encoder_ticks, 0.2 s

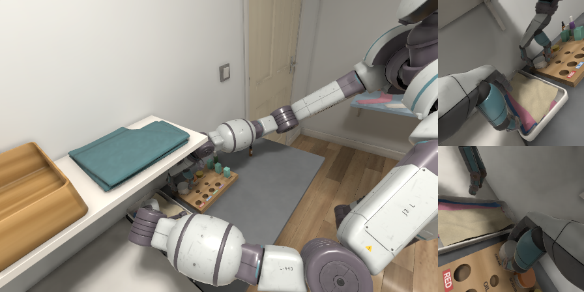R joints 75 3 -56 63 21 -63 36, 892 149 61, 4 1 -100, 97 25 5, 47, tips 23 22 154, 30 89 155, 6 91 155. L joints 66 39 -29 64 82 -59 -48, 885 377 95, 15 -14 -98, -71 67 -20, 74, tips 21 -10 153, 30 -105 155, 5 -105 154. Torso joints 484. Base. Camera 474 752 755, 27 -78 -57, -96 -27 -9
2904,2079,1414,2769,2283,1333,2453,47,23,22,154,30,89,155,6,91,155,2796,2496,1716,2777,2981,1377,1502,74,21,-10,153,30,-105,155,5,-105,154,484,0,0,2048

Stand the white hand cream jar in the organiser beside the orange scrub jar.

2901,2078,1414,2765,2280,1339,2453,33,24,38,151,30,80,153,6,84,153,2795,2496,1716,2778,2981,1377,1502,75,21,-10,153,30,-105,155,5,-105,154,484,0,0,2048
